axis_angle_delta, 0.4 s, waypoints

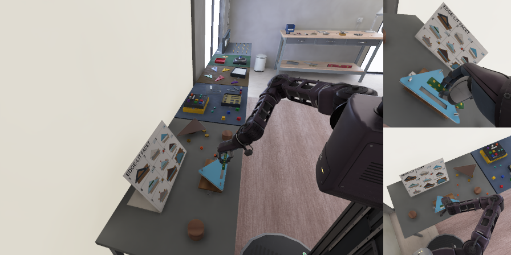R 422 -101 878, 0 0 -100, 98 18 0, 6, tips 14 28 104, 21 46 105, 6 46 105, -8 36 47, -18 36 43. Base. Camera 276 492 1501, 37 -72 -59, -90 -43 -3

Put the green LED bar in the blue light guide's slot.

position: -0.3 -0.3 -4.3; rotation: -0.68 -0.67 -0.29 0.1; gripper: 0.0; thumb: 0.3 2.1 -0.9; index: -0.3 -1.1 -0.5; middle: -0.2 -1.1 -0.5; ring: 0.0 0.0 0.0; little: 0.0 0.0 0.0
base: 0.0 0.0 0.0
